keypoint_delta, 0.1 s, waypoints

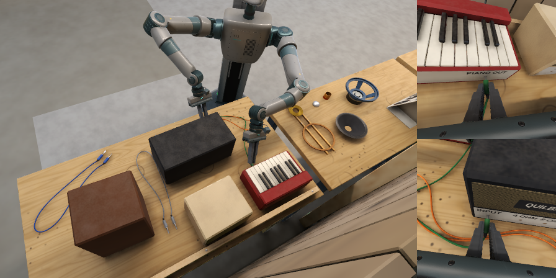R 66 1116 829, 27 84 -48, -88 0 -48, 13. L 313 1115 585, 0 78 -62, -84 -34 -42, 12. Base. Camera 1168, 6 84 54, 100 -8 0

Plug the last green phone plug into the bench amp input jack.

R510499481490499493512499505 L510500481510503504489495494 B500500500
